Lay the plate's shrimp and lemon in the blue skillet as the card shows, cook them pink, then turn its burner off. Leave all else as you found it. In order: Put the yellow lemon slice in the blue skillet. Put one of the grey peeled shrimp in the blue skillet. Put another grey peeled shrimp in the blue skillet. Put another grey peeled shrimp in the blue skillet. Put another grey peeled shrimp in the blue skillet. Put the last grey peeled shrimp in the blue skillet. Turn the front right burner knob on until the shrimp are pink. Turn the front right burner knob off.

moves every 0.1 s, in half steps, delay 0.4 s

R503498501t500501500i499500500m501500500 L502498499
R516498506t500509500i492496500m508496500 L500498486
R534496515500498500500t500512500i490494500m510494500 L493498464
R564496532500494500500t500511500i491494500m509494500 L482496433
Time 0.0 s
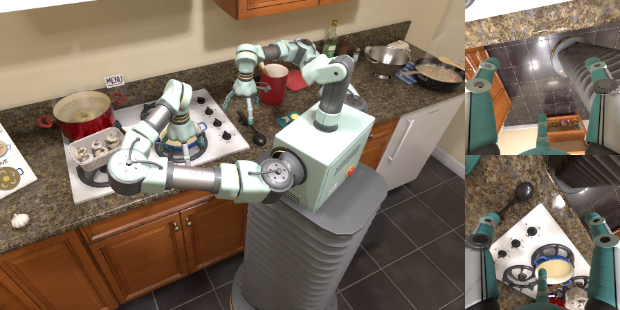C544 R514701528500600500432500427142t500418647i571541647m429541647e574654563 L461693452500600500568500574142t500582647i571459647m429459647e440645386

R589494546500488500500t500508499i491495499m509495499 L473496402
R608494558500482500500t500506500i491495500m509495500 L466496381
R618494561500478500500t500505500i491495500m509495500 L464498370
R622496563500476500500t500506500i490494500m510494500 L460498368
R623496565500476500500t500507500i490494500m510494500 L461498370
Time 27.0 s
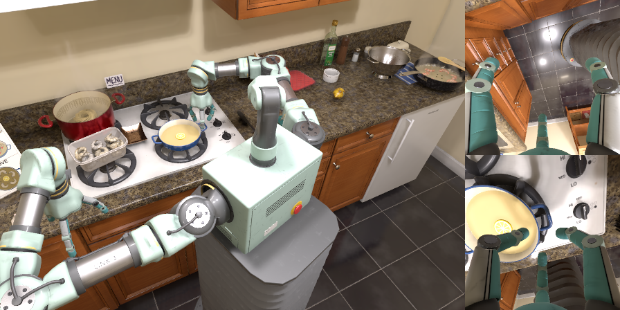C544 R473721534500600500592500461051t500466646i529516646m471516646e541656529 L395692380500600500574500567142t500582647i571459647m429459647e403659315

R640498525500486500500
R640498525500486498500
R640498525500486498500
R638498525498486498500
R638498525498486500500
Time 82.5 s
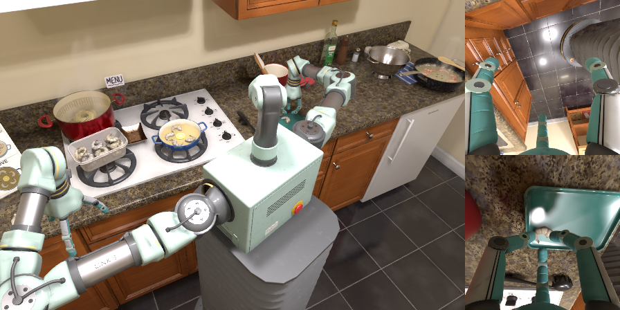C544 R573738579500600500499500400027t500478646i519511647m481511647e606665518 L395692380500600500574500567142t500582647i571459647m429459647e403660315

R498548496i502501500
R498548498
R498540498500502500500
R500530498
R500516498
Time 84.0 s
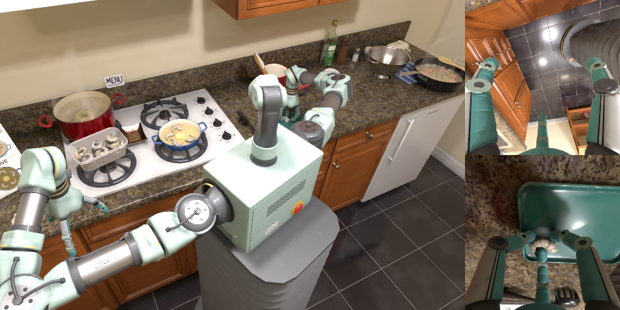C544 R572749579500600500497500400027t500478646i518511647m482511647e604669519 L395692380500600500574500567142t500582647i571459647m429459647e403660315

Rt500506499
Rt500501500i497498499m503498499
R502498496t500502498i493496497m508495496
R502494496t500502498
R502468496t500504498m508495496
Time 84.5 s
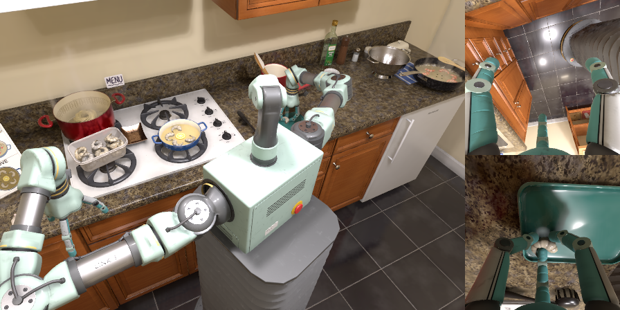C544 R572749579500600500497500400022t500485647i517510647m482511647e604669519 L395692380500600500574500567142t500582647i571459647m429459647e403660315

R498436498m507496497
R491402495
R477382489502500498500i494499498
R452382478502502496500
R425394469505506493500
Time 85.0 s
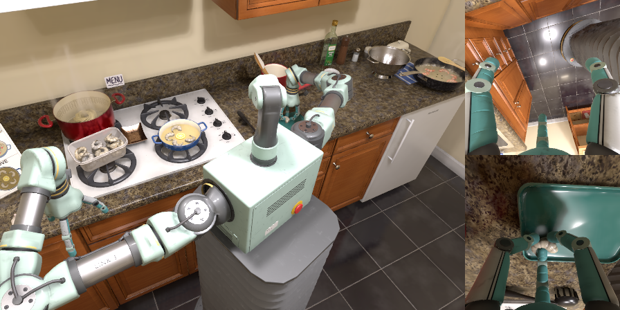C544 R572747579500600501497501400018t500486646i516508646m484509646e605669519 L395692380500600500574500567142t500582647i571459647m429459647e403660315

R398422457507508493500e466464516
R381448453509510491500e451470524
R373472448509510491500
R371486448509510491500
R370494446509508491500
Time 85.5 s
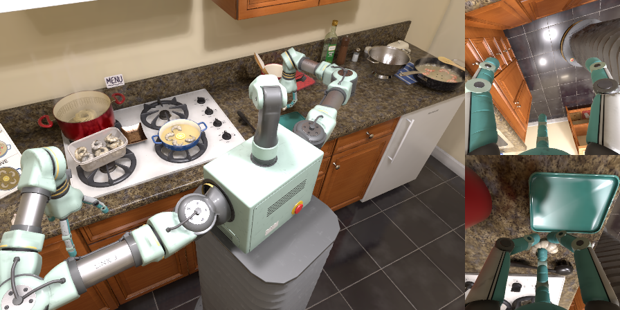C544 R564725576502600503495503400018t500486646i515509646m483509647e606663518 L396692380500600500574500567142t500582647i571459647m429459647e403660315

R370498446509508491500
R368498446509510491500
R368498446509510493500
R367498448511510493500
R370498446511510493500
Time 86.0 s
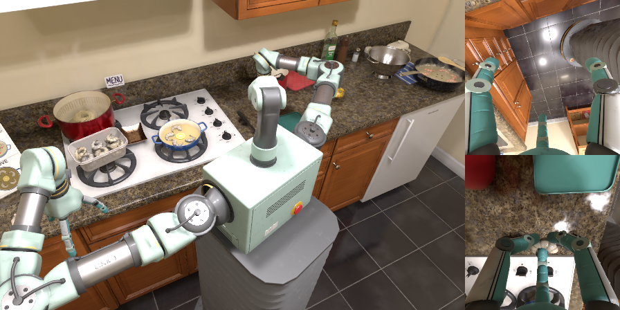C544 R537721566510599509489510401018t500486646i515509646m483509647e594658524 L395692380500600500574500567142t500582647i571459647m429459647e403660315

R369498448511508493500
R370498446511508493500
R369498448511508493500
R371498448511510493500
R371498448511510493500
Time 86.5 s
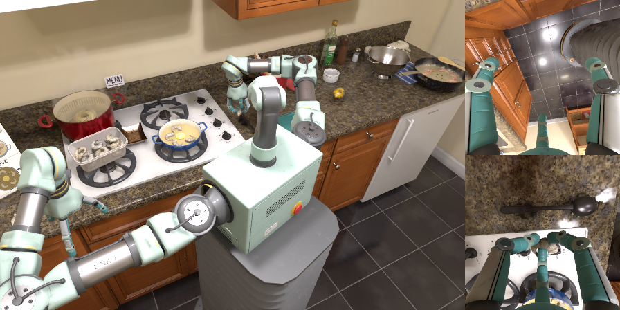C544 R509721556517597515483518403018t500486646i515509646m483509647e571656530 L395692380500600500574500567142t500582647i571459647m429459647e403660315

R371498448511508493500
R373500448511506495500i494500498
R379502451508504497500
R394504457
R412506463
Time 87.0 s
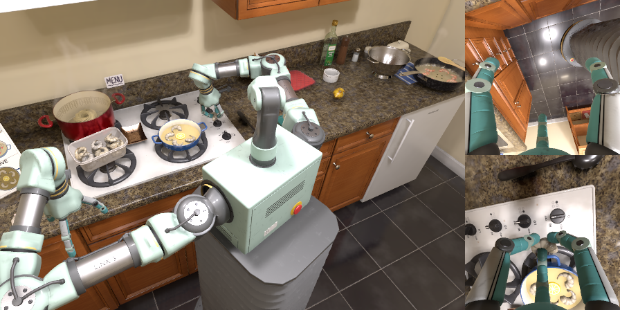C544 R482721546523595521478526406018t500486646i515509646m483509647e541654529 L395692380500600500574500567142t500582647i571459647m429459647e403660315

R437508474
R458510483
R479508491
R493504495500500500500
hold
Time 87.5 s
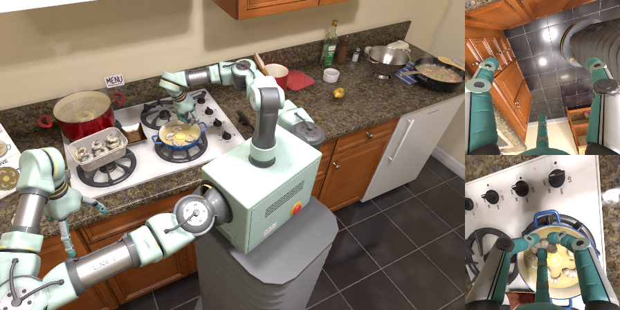C544 R458722537526593525476531408018t500486646i515509646m483509647e515655519 L395692379500600500574500567142t500582647i571459647m429459647e403660315

hold
hold
hold
hold
R506498501
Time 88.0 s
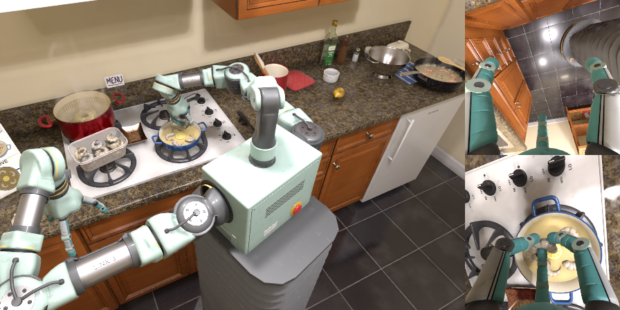C544 R454723536526593525476531408018t500486646i515509646m483509647e508657516 L395692380500600500574500567142t500582647i571459647m429459647e403660315

hold
hold
hold
hold
R509516505
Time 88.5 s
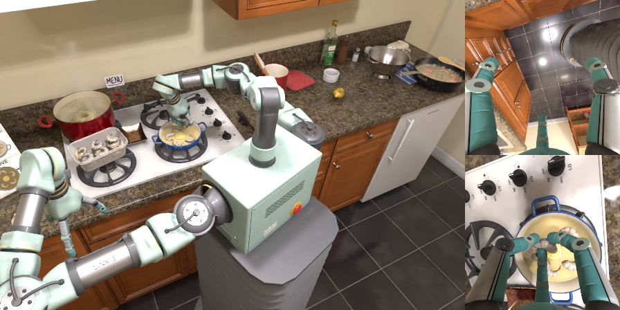C544 R454723536526593525476531408018t500486646i515509646m483509647e508657516 L395692380500600500574500567142t500582647i571459647m429459647e403660315

R515536510
R520550515
R520552515
R519542512500502502500
R513532508
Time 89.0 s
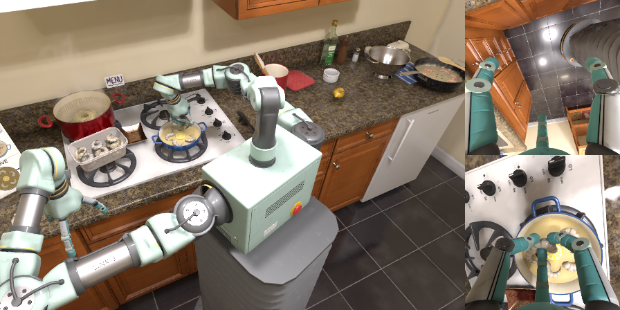C544 R454725536526593525476531408018t500486646i515509646m483509647e509658516 L395692380500600500574500567142t500582647i571459647m429459647e403660315

R509518505
hold
hold
hold
hold
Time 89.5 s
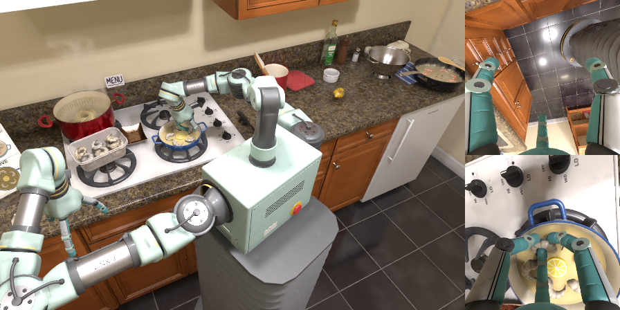C544 R457734539526593524476531408018t500486646i515509646m483509647e511664518 L395692380500600500574500567142t500582647i571459647m429459647e403660315

hold
hold
R504500500
hold
hold
